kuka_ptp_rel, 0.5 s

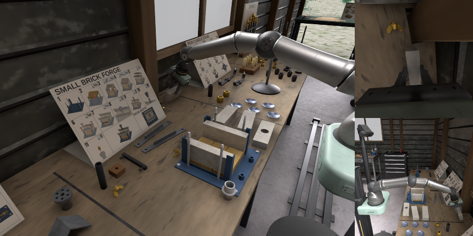R joints 11 70 15 41 -19 46 -81, 846 -83 68, 40 -5 -91, 91 -12 41, 32. Torso joints 516. Base. Camera 245 837 556, 45 -72 -52, -85 -53 0

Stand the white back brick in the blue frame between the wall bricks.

PTP_REL {A1 0.45, A2 -3.15, A3 -0.04, A4 3.82, A5 0.06, A6 -0.55, A7 0.55}
GRIP(22.7)
